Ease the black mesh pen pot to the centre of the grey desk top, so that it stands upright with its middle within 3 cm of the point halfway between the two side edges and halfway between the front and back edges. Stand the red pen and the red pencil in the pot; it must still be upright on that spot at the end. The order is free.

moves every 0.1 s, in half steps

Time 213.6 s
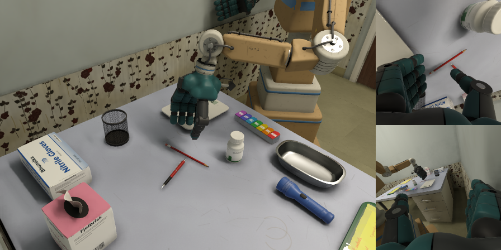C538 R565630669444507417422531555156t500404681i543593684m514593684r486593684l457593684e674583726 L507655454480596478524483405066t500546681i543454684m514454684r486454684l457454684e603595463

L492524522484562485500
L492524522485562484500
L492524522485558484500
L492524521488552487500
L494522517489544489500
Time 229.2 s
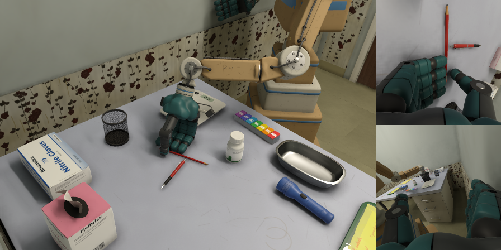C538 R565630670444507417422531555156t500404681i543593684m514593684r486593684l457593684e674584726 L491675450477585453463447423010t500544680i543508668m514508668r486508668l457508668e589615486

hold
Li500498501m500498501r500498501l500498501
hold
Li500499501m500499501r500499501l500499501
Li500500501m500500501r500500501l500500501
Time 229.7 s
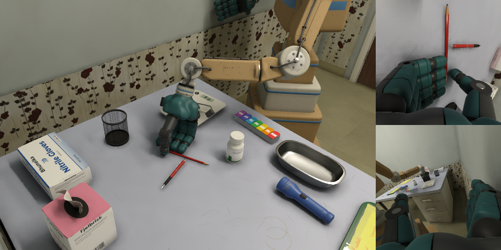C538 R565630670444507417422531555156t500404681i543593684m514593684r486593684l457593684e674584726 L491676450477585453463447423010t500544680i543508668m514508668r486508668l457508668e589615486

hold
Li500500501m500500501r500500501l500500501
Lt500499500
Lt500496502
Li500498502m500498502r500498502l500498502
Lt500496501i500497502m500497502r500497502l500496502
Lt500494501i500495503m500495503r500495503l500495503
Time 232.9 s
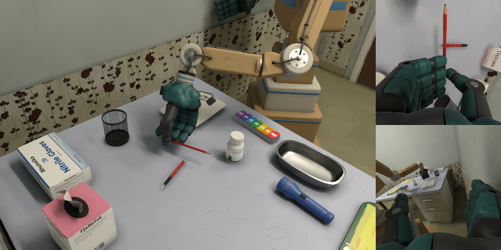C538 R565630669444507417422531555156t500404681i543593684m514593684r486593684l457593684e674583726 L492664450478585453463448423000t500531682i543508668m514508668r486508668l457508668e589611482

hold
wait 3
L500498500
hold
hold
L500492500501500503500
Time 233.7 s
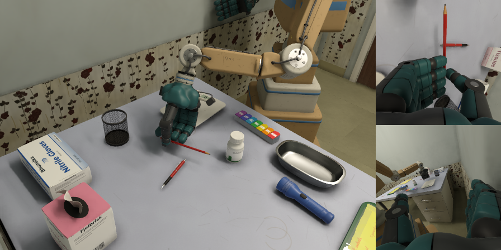C538 R565630669444507417422531555156t500404681i543593684m514593684r486593684l457593684e674583726 L491665450478585453463448423000t500531682i543508668m514508668r486508668l457508668e589611482

L489470502504500508500
L474446505507500515500
L460428509511500523500
L452420510514500526500
L446418512515500529500
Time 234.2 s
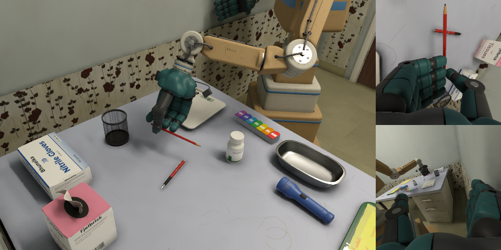C538 R565630669444507417422531555156t500404681i543593684m514593684r486593684l457593684e674583726 L483650452464584459472449419000t500531682i543508668m514508668r486508668l457508668e588605475

L445418511518500530500
L442422512520500531500
L443426510520500531500
L443434510518500530500
L442438512520502531500
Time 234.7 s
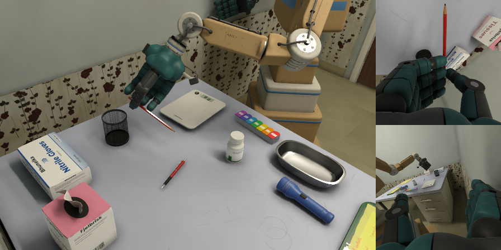C538 R565630669444507417422531555156t500404681i543593684m514593684r486593684l457593684e674583726 L466630456441577474485459410000t500531682i543508668m514508668r486508668l457508668e586595469

L442446512521502529500
L443452510522502527500
L443458510524504528500
L445464511524504528500
L444468513524504528500
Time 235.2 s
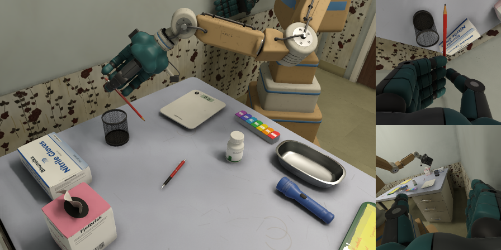C538 R565630669444507417422531555156t500404681i543593684m514593684r486593684l457593684e674583726 L449618459423563492491477403000t500531682i543508668m514508668r486508668l457508668e581591468

L444474513524504526500
L446482512523504524500
L453490510520504520500
L463496507517504517500
L474498505513502511500
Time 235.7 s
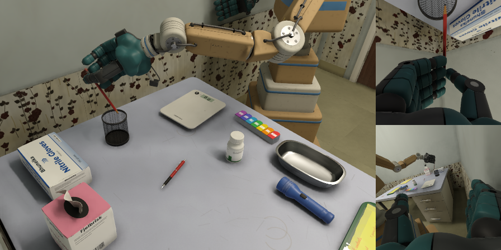C538 R565630669444507417422531555156t500404681i543593684m514593684r486593684l457593684e674583726 L434614463412547508490497401000t500531682i543508668m514508668r486508668l457508668e574591473

L488500504506502507500
hold
hold
hold
hold
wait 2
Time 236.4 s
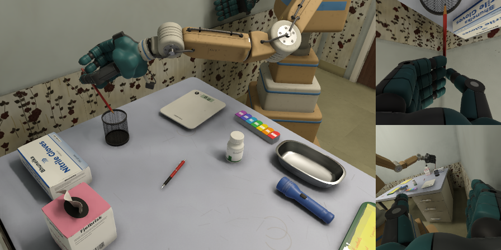C538 R565630669444507417422531555156t500404681i543593684m514593684r486593684l457593684e674583726 L432614463411544510489500401000t500531682i543508668m514508668r486508668l457508668e572592474

L503496503
hold
hold
hold
L507514498
L511532498
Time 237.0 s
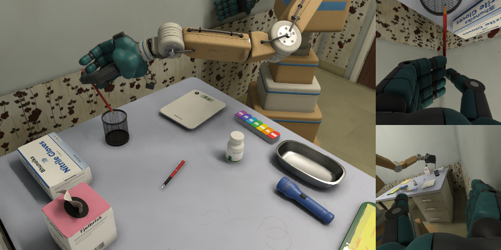C538 R565630669444507417422531555156t500404681i543593684m514593684r486593684l457593684e674583726 L433615463411544510489500401000t500531682i543508668m514508668r486508668l457508668e573592475

L516544497
L515546499
L515550499
L515548499
L513540500
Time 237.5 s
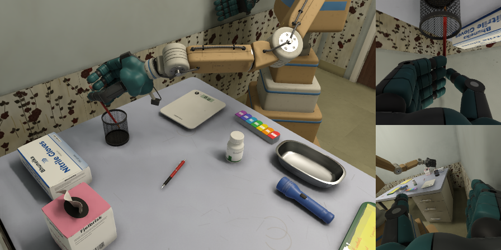C538 R565630669444507417422531555156t500404681i543593684m514593684r486593684l457593684e674583726 L436630462411544510489500401000t500531682i543508668m514508668r486508668l457508668e576598476

L512536502
L511530500
L509524499
L508518501
L507514503
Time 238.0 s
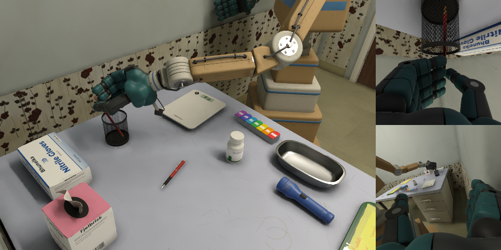C538 R565630669444507417422531555156t500404681i543593684m514593684r486593684l457593684e674583726 L438639462411544510489500401000t500531682i543508668m514508668r486508668l457508668e577601478

L504506501
hold
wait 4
L502494501
hold
L502494501
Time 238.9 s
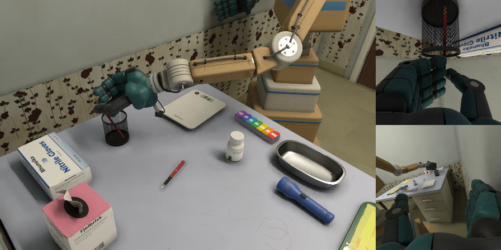C538 R565630669444507417422531555156t500404681i543593684m514593684r486593684l457593684e674583726 L439640462411544510489500401000t500531682i543508668m514508668r486508668l457508668e577601479

hold
hold
Lt500506500i500501500m500501500r500501500l500501500
hold
Lt500506500
Lt500506500
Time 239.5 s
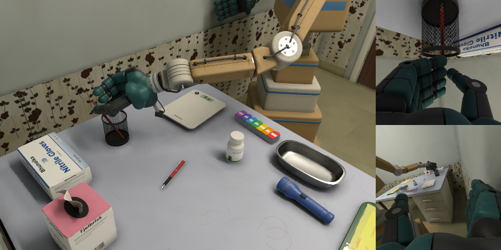C538 R565630669444507417422531555156t500404681i543593684m514593684r486593684l457593684e674583726 L439640462411544510489500401002t500537682i543509668m514509668r486509668l457509668e577601479

Lt500505499
hold
Lt500504499
Lt500505499
Lt500505499
hold
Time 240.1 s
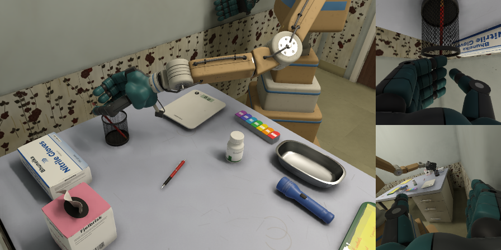C538 R565630669444507417422531555156t500404681i543593684m514593684r486593684l457593684e674583726 L439640462411544510489500401008t500543681i543509668m514509668r486509668l457509668e577601479

hold
hold
L522462515
L541430526
L549422523497498503500
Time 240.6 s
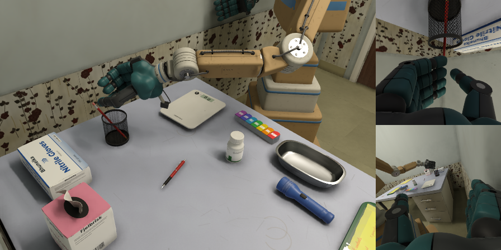C538 R565630669445507417422531555156t500404681i543593684m514593684r486593684l457593684e674583726 L444631465411544509490499401010t500545681i543509668m514509668r486509668l457509668e584601474

L544432508492496505500
L524452471482492508500
L504470433474488514500
L498478420469488514500
L503474424467490515500
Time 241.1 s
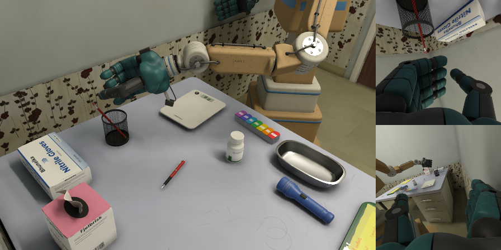C538 R565630669444507417422531555156t500404681i543593684m514593684r486593684l457593684e674583726 L448621451407535492500477403010t500545681i543509668m514509668r486509668l457509668e592598468

L507468430466492517500
L509466435465494514500
L509466441465496514500
L508466450465496514500
L509470459463500512500
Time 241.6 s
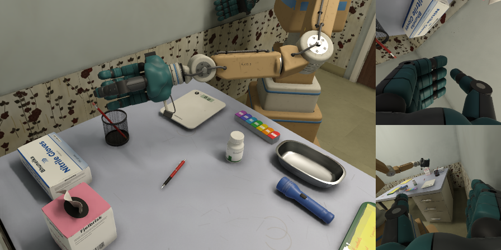C538 R565630669444507417422531555156t500404681i543593684m514593684r486593684l457593684e674583726 L449612435403516480508447415010t500545681i543509668m514509668r486509668l457509668e594596466

L510470467466502511500
L508478479476502508500
L505488491486500503500
L504490495491500501500
L505490498493502502500
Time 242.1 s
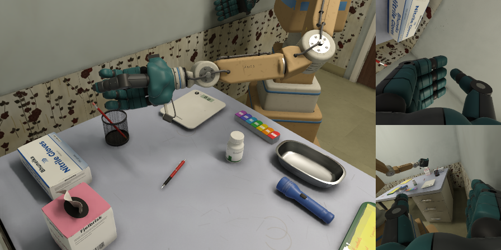C538 R565630669444507417422531555156t500404681i543593684m514593684r486593684l457593684e674583726 L450609430402508480510433426010t500545681i543509668m514509668r486509668l457509668e595595465

L504490500492502504500
L506492496490502503500
L506490496491500501500
L507490498493500502500
L506490502490502503500
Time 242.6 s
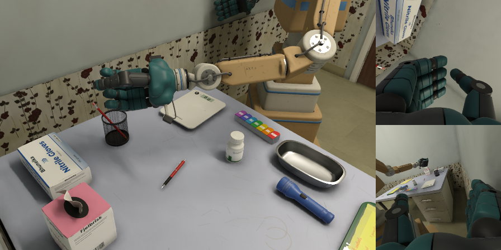C538 R565630669444507417422531555156t500404681i543593684m514593684r486593684l457593684e674583726 L451607429402505480510428431010t500545681i543509668m514509668r486509668l457509668e595595465

L506492500489504502500
L506492500487506500500
Re497502503 L508492501487508500500e499496497
L506492500487508500500
L507490503483510500500
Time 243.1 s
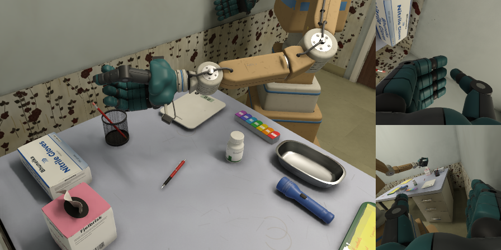C538 R565630669445507417422531555156t500404681i543593684m514593684r486593684l457593684e674583726 L452605429401502486507420441010t500545681i543509668m514509668r486509668l457509668e596594464

R501500503500500500500 L516508504475510497500
R501496503 L517502506468514499500
L520506510467518496500
L522514510469520492500
L524522511471520491500
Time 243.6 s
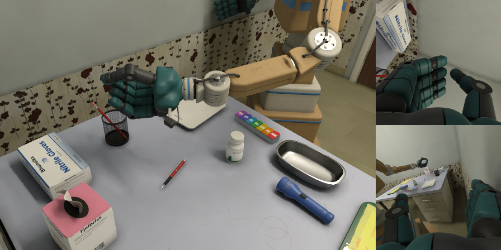C538 R565630669445507417422531555156t500404681i543593684m514593684r486593684l457593684e674583726 L456609430400503500497406466010t500545681i543509668m514509668r486509668l457509668e598592462

L525530514472520489500
L527536512471520485500
L530540511474520484500
L534544511475520482500
L540550508476520478500
